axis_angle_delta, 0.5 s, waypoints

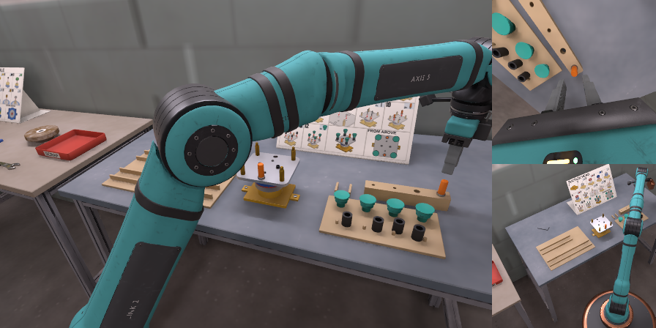R 779 -473 939, 0 1 -100, 99 -12 0, 32. Camera 60 -453 1315, 68 53 -51, 58 -81 -8

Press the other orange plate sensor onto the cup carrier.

position: 0.1 -0.1 -1.3; rotation: -0.83 -0.55 -0.11 0.3
